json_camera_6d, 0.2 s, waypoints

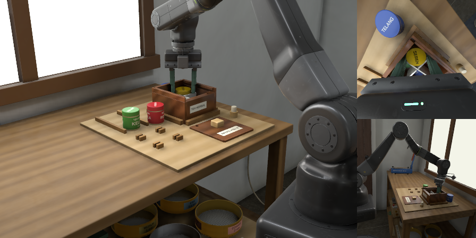R 15 -95 1346, 1 93 36, 100 0 -2, 52. Base. Camera 474, -1 -93 -36
{"arm": {"position": [0.015, -0.095, 1.346], "rotation": [0.025, -0.363, 0.932, 1.000, 0.004, -0.025], "gripper": 0.052}, "base": [0.000, 0.000, 0.000]}

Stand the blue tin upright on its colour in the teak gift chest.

{"arm": {"position": [0.013, -0.126, 1.335], "rotation": [0.025, -0.371, 0.928, 1.000, 0.003, -0.025], "gripper": 0.066}, "base": [0.000, 0.000, 0.000]}
